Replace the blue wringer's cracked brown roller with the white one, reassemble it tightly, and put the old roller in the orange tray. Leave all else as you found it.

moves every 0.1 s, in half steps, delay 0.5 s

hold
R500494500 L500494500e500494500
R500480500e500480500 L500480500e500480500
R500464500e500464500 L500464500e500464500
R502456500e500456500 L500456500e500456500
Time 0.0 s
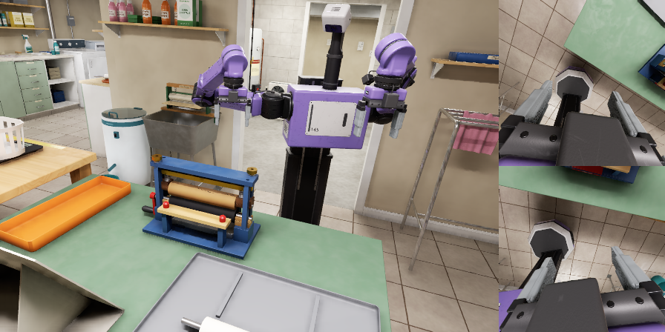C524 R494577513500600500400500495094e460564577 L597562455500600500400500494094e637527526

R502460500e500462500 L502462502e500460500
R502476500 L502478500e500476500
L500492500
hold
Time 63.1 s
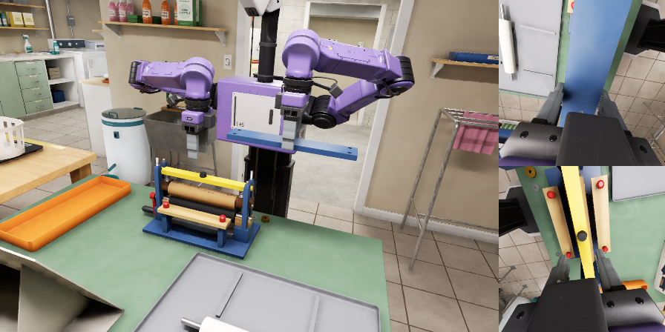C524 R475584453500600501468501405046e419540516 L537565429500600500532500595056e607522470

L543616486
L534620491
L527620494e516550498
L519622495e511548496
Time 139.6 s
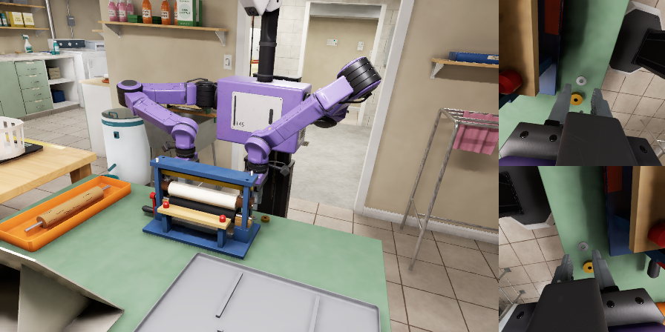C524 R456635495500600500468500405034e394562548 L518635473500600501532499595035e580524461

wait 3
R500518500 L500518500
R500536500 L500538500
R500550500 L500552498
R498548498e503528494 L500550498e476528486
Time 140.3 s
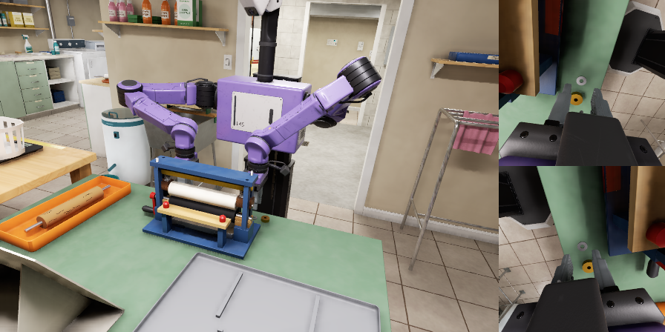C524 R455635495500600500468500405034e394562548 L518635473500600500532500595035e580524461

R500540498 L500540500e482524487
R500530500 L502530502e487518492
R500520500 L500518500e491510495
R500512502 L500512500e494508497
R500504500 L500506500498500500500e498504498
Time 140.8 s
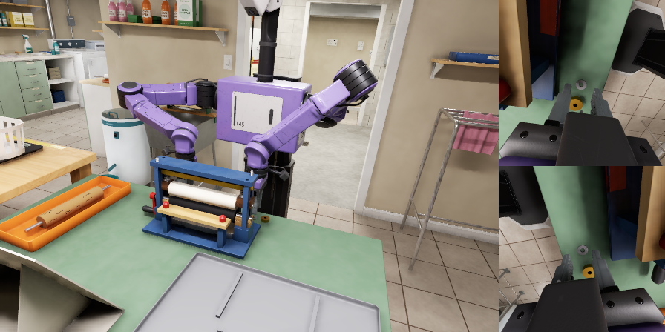C524 R455640495500600500468500405034e394564547 L518640473500600501532499595035e577527460

Le498502500
hold
R500500500500500500481 L502502500500500500481
hold
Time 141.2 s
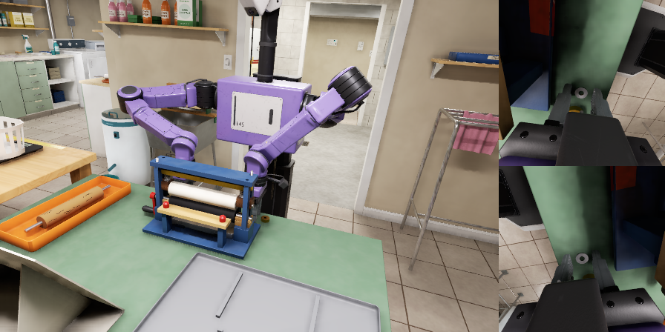C524 R455646494500600500468500405034e394568547 L518646473500600501532499595035e574531458

hold
hold
L500502498500500500495
hold
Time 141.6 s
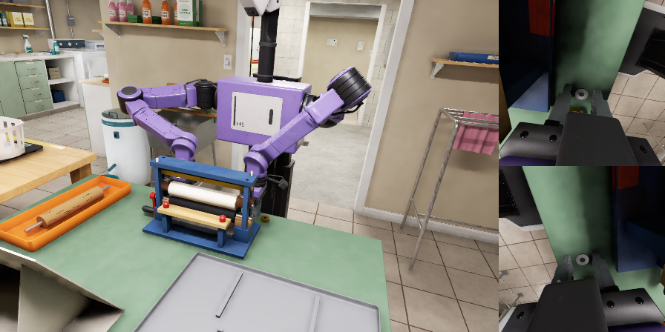C524 R455647494500600500468500405034e394568547 L518647473500600500532500595035e574531458

hold
R500474500 L500478498
R500444498 L500448498
R500408498 L500414498
R500390498e496452512 L500396500e554450531
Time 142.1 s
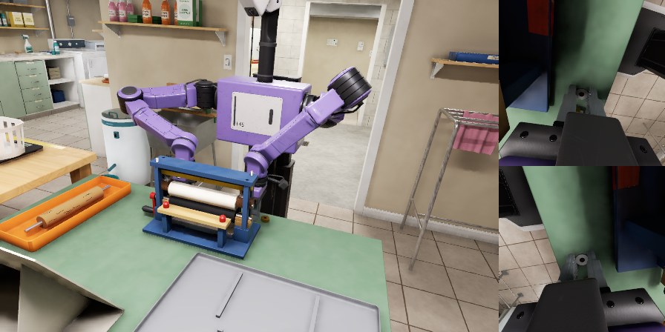C524 R455647495500600500468500405020e394568547 L518647473500600500532500595020e574531458

R497376491e498448510 L499384496e560454533
R495374483e501448504 L498380490e559458535
R490374472e507444497 L495378481e555462537
R489376466e510444489 L494378475e547468536
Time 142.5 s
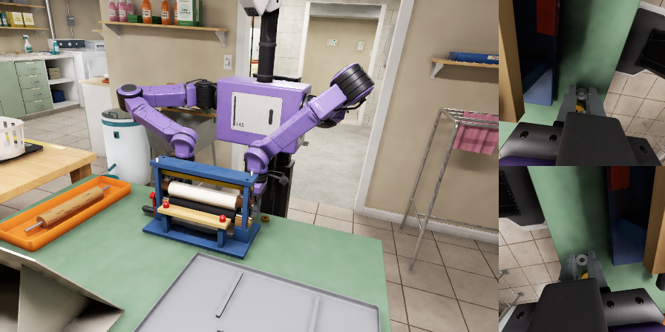C524 R455641494500600500468500405020e394566547 L518641473500600500532500595020e576528459

R485378455e515446482 L493380467e540474532
R480384442e518448474 L492384458e528478529
R475394427e524452465 L490390446e517482523
R473406415e529458456 L486398431e504486515
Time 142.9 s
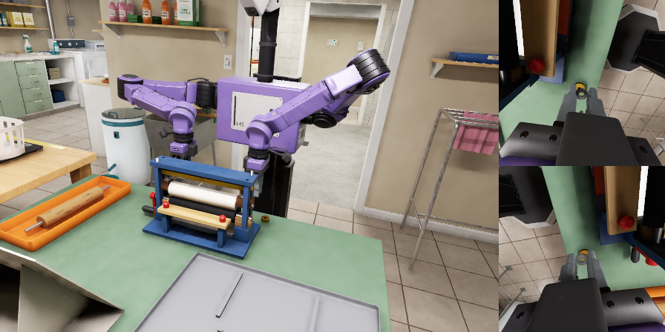C524 R454618492500600499468499405020e393556550 L518620472499600499532501595020e587519465

R466426402e533468446 L482416416e490494502
R465446396e535478441 L482438408e477502490
R468480406e531494444 L484474417
R475508427e521510457 L489506438
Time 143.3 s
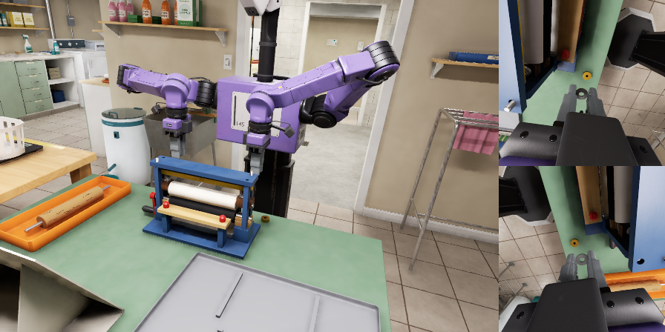C524 R451596484500600500468500405020e396547547 L517598465500600499532501595020e595514471

R484528459 L495528467
R492532485 L498530488
R500524500 L500520500
hold
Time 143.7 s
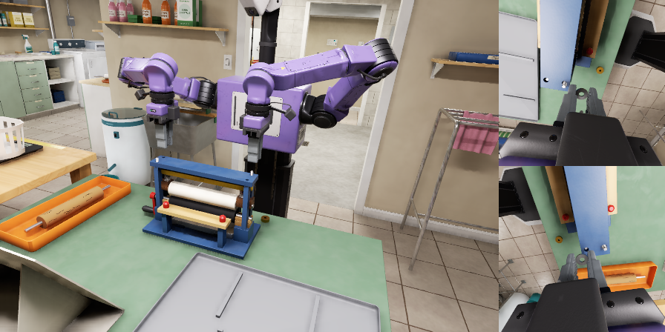C524 R445583466500600501468501405020e401540538 L514583450500600500532500595020e594513473

hold
R500500498
hold
hold
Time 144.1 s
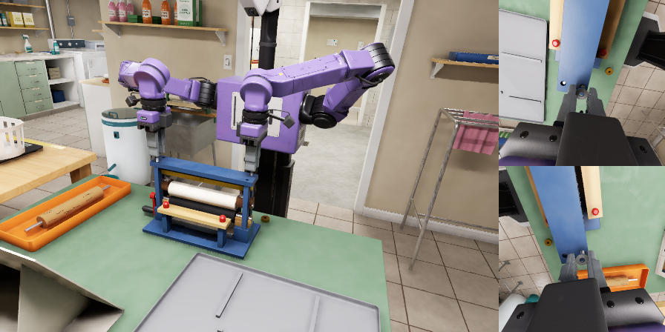C524 R442587459500600500468500405020e404542532 L512588444500600500532500595020e591515469

R498502500 L500502500
R498504498 L500504502
R498508498 L500506502
R500508498 L500508500
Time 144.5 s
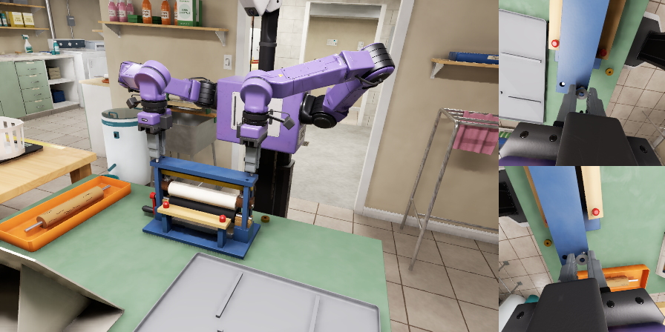C524 R443588459500600500468500405020e403543532 L513588444500600500532500595020e591515469

R500510500 L500510500
R500510500 L500510500
R500510500 L500510500
R500510500 L500510500
R500510500 L500510500
